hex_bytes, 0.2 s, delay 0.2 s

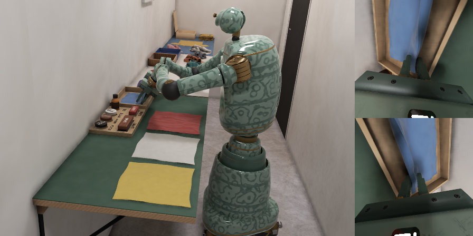R -153 636 2015, -53 84 5, -84 -54 10, 17. L -167 639 1854, -52 85 6, 84 53 -10, 17. Base. Camera 674, 2 36 93, 100 -6 0

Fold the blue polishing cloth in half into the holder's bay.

81681E72A800800800D067E67E372A7D47FF7FFD12800800800
